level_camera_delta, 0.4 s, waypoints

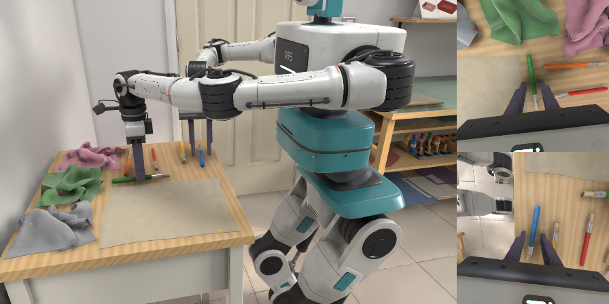R -87 448 994, 1 100 0, -99 1 -13, 40. L -247 448 838, 0 100 0, -27 0 96, 36. Base. Camera 1270, 0 41 91, 100 0 0

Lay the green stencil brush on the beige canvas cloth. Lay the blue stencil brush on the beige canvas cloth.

R500507500499502501496 L500507500499500500496 B500500500
